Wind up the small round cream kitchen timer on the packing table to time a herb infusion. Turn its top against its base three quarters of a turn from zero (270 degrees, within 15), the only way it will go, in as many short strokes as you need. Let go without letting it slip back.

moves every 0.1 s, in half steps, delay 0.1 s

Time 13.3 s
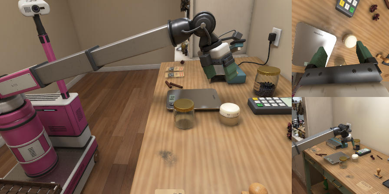C528 R559565394533593488541474413083e519525407

hold
hold
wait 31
done
